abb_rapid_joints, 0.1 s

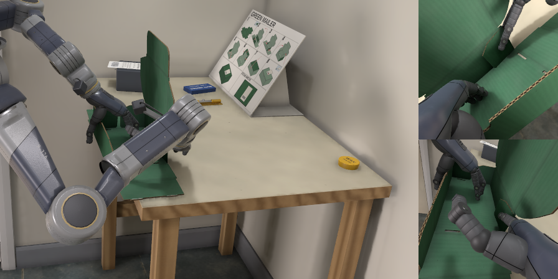R joints 55 51 -60 87 82 -89 -27, 470 -191 820, -24 21 -95, 62 79 1, 79, tips 106 54 50, 24 141 100, 3 155 100, -18 145 98, -39 123 85. L joints 26 87 -102 109 47 -68 76, 452 10 818, -1 0 -100, -95 32 1, 96, tips 16 9 123, 21 -106 124, 4 -106 125, -12 -107 122, -28 -103 103. Torso joints 467. Base. Camera -85 -1152 1389, 54 74 -40, 83 -56 9
T_ROB_R: MoveAbsJ [54.9,50.7,-59.7,87.3,81.5,-88.7,-26.7], vmax, fine, tool0;
T_ROB_R: g_MoveTo 79.4;
T_ROB_R: Set_thumb [106.3,53.8,50.4];
T_ROB_R: Set_index [24.4,141.4,99.7];
T_ROB_R: Set_middle [2.7,155.0,100.3];
T_ROB_R: Set_ring [-17.9,144.6,97.6];
T_ROB_R: Set_little [-39.3,123.0,85.0];
T_ROB_L: MoveAbsJ [25.7,86.9,-101.5,109.3,47.4,-67.9,76.1], vmax, fine, tool0;
T_ROB_L: g_MoveTo 96.0;
T_ROB_L: Set_thumb [15.7,8.8,122.7];
T_ROB_L: Set_index [21.4,-106.2,123.9];
T_ROB_L: Set_middle [4.2,-105.8,125.2];
T_ROB_L: Set_ring [-12.4,-107.0,121.8];
T_ROB_L: Set_little [-27.5,-103.2,102.8];
Set_torso [467.0];
Set_base [0.0,0.0,0.0];

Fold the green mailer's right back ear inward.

T_ROB_R: MoveAbsJ [54.1,51.2,-60.4,87.1,81.4,-89.2,-27.5], vmax, fine, tool0;
T_ROB_R: Set_thumb [106.3,53.9,50.5];
T_ROB_R: Set_index [22.8,143.8,96.2];
T_ROB_R: Set_middle [13.7,152.7,102.3];
T_ROB_R: Set_ring [-17.8,144.7,97.5];
T_ROB_R: Set_little [-39.4,123.0,85.1];
T_ROB_L: MoveAbsJ [24.7,86.7,-101.8,107.3,50.5,-68.1,74.6], vmax, fine, tool0;
T_ROB_L: g_MoveTo 84.8;
T_ROB_L: Set_thumb [15.8,7.7,122.9];
T_ROB_L: Set_index [21.4,-106.5,124.6];
T_ROB_L: Set_middle [4.3,-91.8,128.2];
T_ROB_L: Set_little [-27.8,-104.4,101.8];
Set_torso [466.1];
Set_base [-0.1,-0.1,0.0];
